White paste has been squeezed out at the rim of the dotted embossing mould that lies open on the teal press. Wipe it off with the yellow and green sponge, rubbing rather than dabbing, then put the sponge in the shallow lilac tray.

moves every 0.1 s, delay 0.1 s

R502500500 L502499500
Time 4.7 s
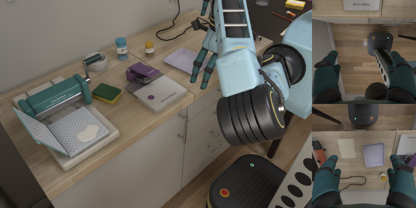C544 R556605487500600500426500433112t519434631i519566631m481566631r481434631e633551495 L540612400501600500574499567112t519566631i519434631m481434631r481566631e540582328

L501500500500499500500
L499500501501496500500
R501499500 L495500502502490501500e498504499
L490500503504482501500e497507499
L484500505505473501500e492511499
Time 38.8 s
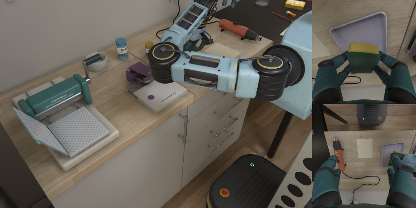C544 R579605507500600500426500433112t519434631i519566631m481566631r481434631e656554508 L533649487484596523416499446048t519531632i519467631m481465631r481529632e506610408

hold
L501508500e499500498
L501517500
L501524499500500499500
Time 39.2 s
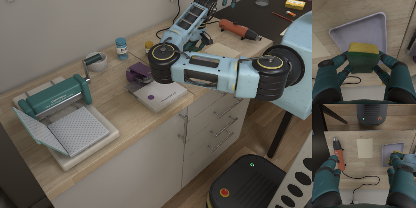C544 R579605507500600500426500433112t519434631i519566631m481566631r481434631e656555508 L532649487484596523416500446048t519531632i519467631m481465631r481529632e506610408

L501526499
L501523499
L501517499
L501510499
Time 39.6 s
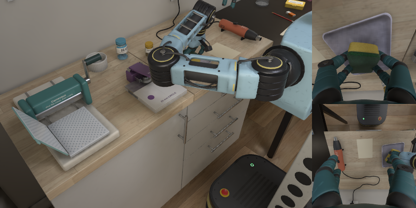C544 R579605507500600500426500433112t519434631i519566631m481566631r481434631e656555508 L533658487485596523416500445048t519531632i519467631m481465631r481529632e506613407

hold
Lr500497499
L500501499m500506499
Lr500496499
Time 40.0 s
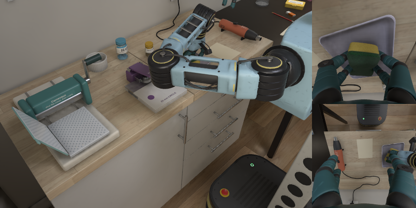C544 R579605507500600500426500433112t519434631i519566631m481566631r481434631e656555508 L533659487485596523416500446048t519531632i519467631m481465631r481529631e506614407

Lt500495499i500506499r500495499
Lm500506500
Lt500501500i500501500m500501500r500501500
Lt500510501i500492501m500493501r500512501
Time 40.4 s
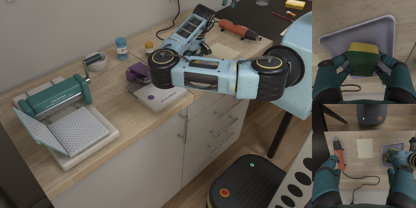C544 R579605507500600500426500433112t519434631i519566631m481566631r481434631e656555508 L533660487485596523416500446047t519531631i519467631m481466631r481528631e506614407

Lt500516500i500486500m500487500r500519500
Lt499514499i500486499m500488499r500518499
Lt499510499i500491499m500491499r500511499
Lt500503500m500496500
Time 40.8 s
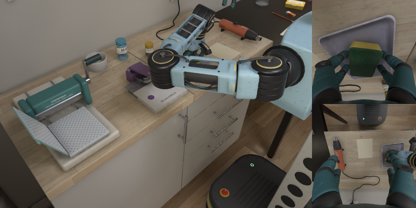C544 R579605507500600500426500433112t519434631i519566631m481566631r481434631e656555508 L532660487485596523416500446073t519545632i519456632m481455631r481544631e506614407

Li500499500r500501500
L501498499t500499500
L501491499
L501481499
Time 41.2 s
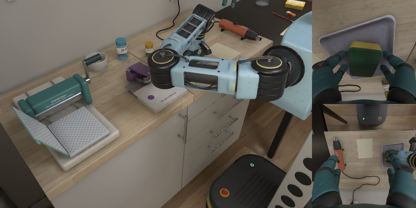C544 R579605507500600500426500433112t519434631i519566631m481566631r481434631e656555508 L533660487485596523416500446080t519548631i519452631m481451631r481548631e506614407

L501467499
L501456500
L500446500
L501443500
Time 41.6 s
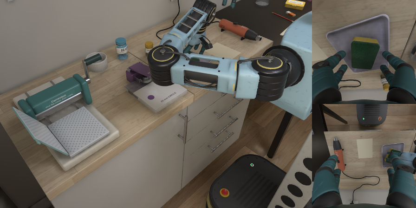C544 R579605507500600500426500433112t519434631i519566631m481566631r481434631e656555508 L533652487485596523416500445080t518548631i519452631m481451631r481548631e506611408

L501447499
L501455499
L501470499
L501483499
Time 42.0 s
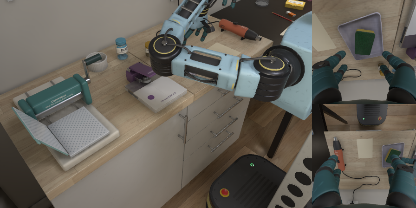C544 R579605507500600500426500433112t519434631i519566631m481566631r481434631e656555508 L533635487485596523416500445080t518548631i519452631m481451631r481548631e506604410

hold
hold
hold
hold
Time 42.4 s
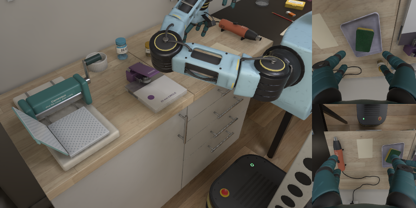C544 R579605507500600500426500433112t519434631i519566631m481566631r481434631e656555508 L533631487485596523416500446080t518548631i519452631m481451631r481548631e507602410

hold
hold
hold
hold
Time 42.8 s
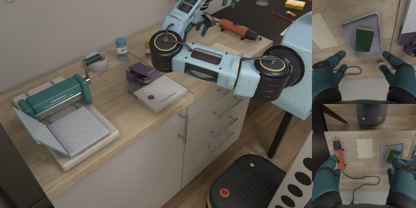C544 R579605507500600500426500433112t519434631i519566631m481566631r481434631e656555508 L533631487485596523416500445080t518548631i519452631m481451631r481548631e507602410

hold
hold
hold
hold
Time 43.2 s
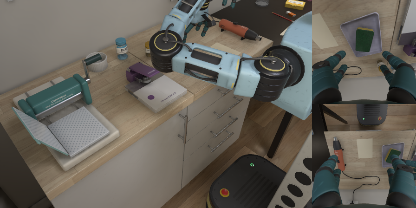C544 R579605507500600500426500433112t519434631i519566631m481566631r481434631e656555508 L533631487485596523416500445080t518548631i519452631m481451631r481548631e507602410

hold
hold
hold
hold
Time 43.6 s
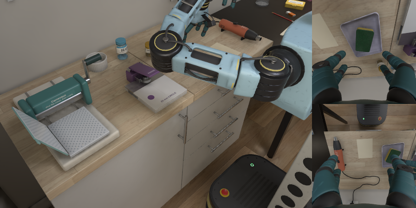C544 R579605507500600500426500433112t519434631i519566631m481566631r481434631e656555508 L533631487485596523416500445080t518548631i519452631m481451631r481548631e507602410

hold
hold
hold
hold
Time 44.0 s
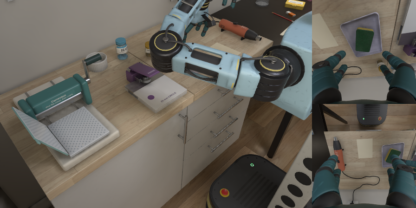C544 R579605507500600500426500433112t519434631i519566631m481566631r481434631e656555508 L533631487485596523416500445080t518548631i519452631m481451631r481548631e507602410

done
